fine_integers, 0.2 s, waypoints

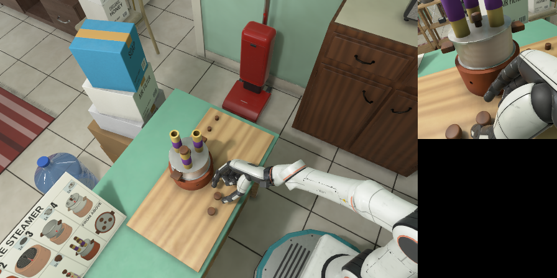R 573 -2 65, 29 67 -68, 91 -40 -1, 28, tips 21 33 176, 21 101 178, 9 62 105, -14 57 94, -31 55 85. Camera 356 289 1090, 32 -38 -87, -82 -57 -5
57316,-213,6460,-21266,-13771,-9130,2760,2099,3260,17646,2125,10117,17831,914,6184,10515,-1376,5711,9414,-3054,5531,8463

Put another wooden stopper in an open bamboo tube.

57558,76,4845,-21290,-13805,-9194,2665,2113,3297,17647,2118,9889,17827,906,6204,10548,-1378,5718,9418,-3033,5574,8438
